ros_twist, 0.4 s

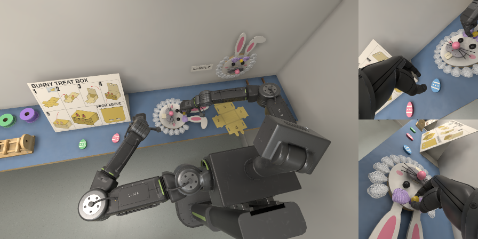R 469 109 42, 0 0 -100, 32 95 0, 4, tips 13 27 104, 13 51 105, 6 37 53, -9 36 47, -18 35 42. L 389 345 151, 0 0 -100, -100 0 0, 13, tips 13 -21 104, 13 -57 105, 6 -37 62, -9 -33 55, -18 -33 50. Base. Camera 20 296 1019, 39 -14 -91, -20 -98 7

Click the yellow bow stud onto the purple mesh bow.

right_twist: {linear: {x: 0.000, y: 0.000, z: 0.000}, angular: {x: 0.00, y: 0.00, z: 0.00}}
right_gripper: {position: 0.009}
right_thumb: {thumb_x: 0.000, thumb_y: -0.034, thumb_z: 0.008}
right_index: {index_x: -0.005, index_y: 0.033, index_z: 0.009}
right_middle: {middle_x: 0.000, middle_y: 0.000, middle_z: 0.000}
right_ring: {ring_x: 0.000, ring_y: 0.000, ring_z: 0.000}
right_little: {little_x: 0.000, little_y: 0.000, little_z: 0.000}
left_twist: {linear: {x: 0.000, y: 0.000, z: 0.000}, angular: {x: 0.00, y: 0.00, z: 0.00}}
left_gripper: {position: 0.013}
left_thumb: {thumb_x: 0.000, thumb_y: 0.000, thumb_z: 0.000}
left_index: {index_x: 0.000, index_y: 0.000, index_z: 0.000}
left_middle: {middle_x: 0.000, middle_y: 0.000, middle_z: 0.000}
left_ring: {ring_x: 0.000, ring_y: 0.000, ring_z: 0.000}
left_little: {little_x: 0.000, little_y: 0.000, little_z: 0.000}
cmd_vel: {linear: {x: 0.000, y: 0.000}, angular: {z: 0.000}}
